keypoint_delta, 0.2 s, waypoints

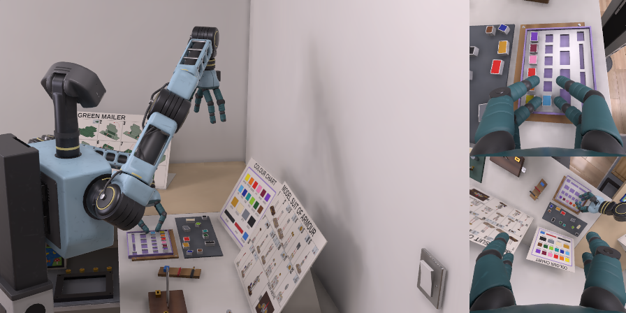R -78 468 1846, 0 100 0, -63 0 78, 112, tips 19 -66 131, 19 66 131, -19 66 131, -19 -66 131. L -253 894 1962, 19 82 -54, -97 9 -21, 23, tips 19 20 131, 19 -20 131, -19 -17 129, -19 18 130. Base. Camera 931, 1 31 95, 100 -2 0

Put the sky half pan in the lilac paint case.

R500500500500500499500500499t500500500i500500500m500500500r500500500 L508473485505504503512504514t500500500i500500500m500498501r500502501 B500500500
